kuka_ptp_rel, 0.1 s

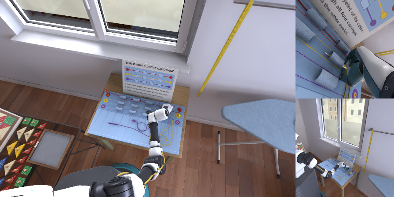R joints 14 29 71 1 -54 22, 474 -536 1, -11 -23 -97, 90 -44 0, 6, tips 18 30 107, 18 59 108, 7 43 73, -10 40 64, -21 39 58. Torso joints 359. Base. Camera 34 -292 1118, 47 -10 -88, -22 -98 -1

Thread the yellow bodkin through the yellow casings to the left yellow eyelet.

PTP_REL {A1 0.02, A2 0.06, A3 -0.03, A4 0.08, A5 0.01, A6 -0.04}
GRIP(8.1)
SET_thumb({thumb_x -0.8, thumb_y 1.5, thumb_z -1.5})
SET_middle({middle_x 0.0, middle_y 0.0, middle_z 1.2})
SET_ring({ring_x 0.0, ring_y -0.1, ring_z 1.1})
